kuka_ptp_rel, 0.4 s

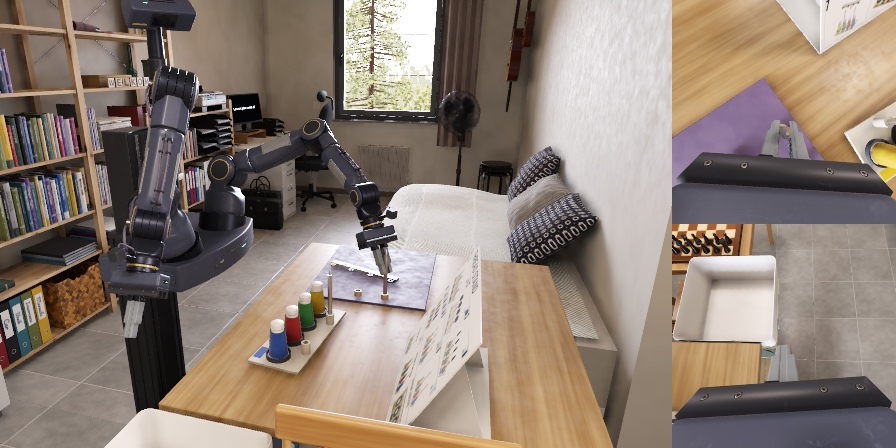R joints -11 27 -76 131 5 -5 26, 227 -543 955, 6 -53 -85, -99 -10 0, 0. L joints 1 66 27 70 -53 36 4, 657 -6 920, 36 -30 -88, -64 -77 0, 11. Torso joints 576. Base. Camera 865 -1249 1465, -26 91 -31, 96 28 0

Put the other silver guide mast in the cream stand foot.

R: GRIP(0.3)
L: PTP_REL {A1 0.04, A2 -0.91, A3 0.88, A4 -0.18, A5 0.75, A6 1.40, A7 -1.11}
L: GRIP(0.0)
